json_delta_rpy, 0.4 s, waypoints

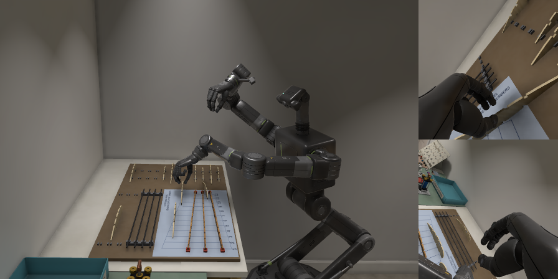R 467 -87 444, 32 11 -94, 89 32 34, 14, tips 15 32 125, 23 62 125, 7 61 125, -10 41 66, -22 40 59. L 599 -141 82, 15 19 -97, -94 32 -8, 14, tips 15 -32 124, 24 -61 125, 6 -61 125, -10 -40 66, -21 -39 59. Base. Camera 1047 1429 820, -33 -89 -31, -94 33 4

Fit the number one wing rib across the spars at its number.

{"right": {"position": {"x": 0.8, "y": 2.9, "z": -0.4}, "rotation": {"roll": -0.1, "pitch": 0.0, "yaw": 0.0}, "thumb": {"thumb_x": 0.0, "thumb_y": 0.0, "thumb_z": -0.7}, "index": {"index_x": 0.1, "index_y": 0.4, "index_z": 0.1}, "middle": {"middle_x": 0.0, "middle_y": 0.5, "middle_z": 0.0}, "ring": {"ring_x": -0.1, "ring_y": 0.4, "ring_z": -0.6}, "little": {"little_x": 0.2, "little_y": 0.0, "little_z": -0.3}}, "left": {"position": {"x": 0.2, "y": 2.3, "z": 0.3}, "thumb": {"thumb_x": 0.0, "thumb_y": 0.7, "thumb_z": 0.0}, "index": {"index_x": 0.0, "index_y": -0.1, "index_z": 0.1}, "middle": {"middle_x": 0.0, "middle_y": 0.3, "middle_z": 0.0}, "ring": {"ring_x": -0.1, "ring_y": -0.5, "ring_z": -0.8}, "little": {"little_x": 0.3, "little_y": 0.1, "little_z": 0.1}}}
